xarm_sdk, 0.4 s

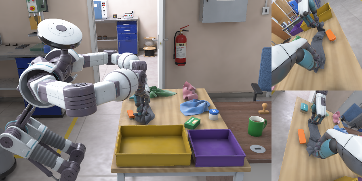R 604 -117 75, -8 -15 -99, 48 86 -17, 0, tips 22 51 154, 29 71 154, 7 68 154. L 622 119 23, 0 0 -100, -37 93 0, 0, tips 19 -46 153, 32 -61 154, 6 -64 154. Base. Camera 621 -1490 757, -3 93 -37, 100 2 -3
right.set_servo_cartesian([604.0, -116.7, 75.3, -170.4, 0.1, 151.1])
right.set_gripper_position(0)
right.move_thumb(21.9, 50.9, 153.8)
right.move_index(28.8, 70.9, 153.9)
right.move_middle(6.6, 68.4, 154.4)
left.set_servo_cartesian([622.2, 118.8, 22.5, -180.0, -0.1, -158.5])
left.set_gripper_position(0)
left.move_thumb(19.0, -46.1, 153.3)
left.move_index(32.3, -60.9, 154.3)
left.move_middle(6.1, -63.7, 153.5)
base.move(0.0, 0.0, 0.0)

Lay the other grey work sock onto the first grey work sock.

right.set_servo_cartesian([608.6, -104.9, 74.1, -168.8, 0.4, 153.5])
right.move_thumb(24.8, 80.1, 140.9)
right.move_index(28.8, 55.0, 147.4)
right.move_middle(6.9, 58.5, 149.5)
left.set_servo_cartesian([622.0, 118.9, 19.5, -180.0, -0.2, -158.5])
left.move_thumb(24.3, -75.3, 141.0)
left.move_index(28.5, -43.9, 146.3)
left.move_middle(6.7, -56.5, 149.6)
